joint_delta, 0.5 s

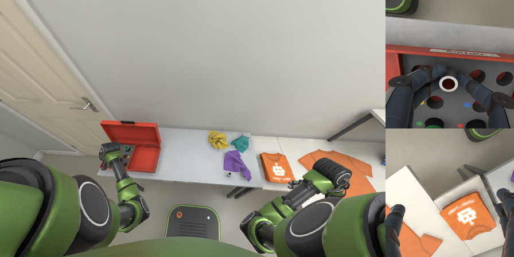R joints 50 -1 126 -36 -103 -131, 266 -539 194, 0 0 -100, 42 91 0, 126, tips 0 -75 146, 12 74 147, -12 74 147. L joints 39 1 97 -32 -73 -126, 383 540 41, 0 0 -100, -1 100 0, 14, tips 0 17 144, 12 -13 146, -12 -15 146. Torso joints 685. Base. Camera 105 6 881, 59 5 -81, 8 -100 0

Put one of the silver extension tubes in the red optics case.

Rm500500500 L500500500500500500513t500507500i500491500m500493500 B500500500
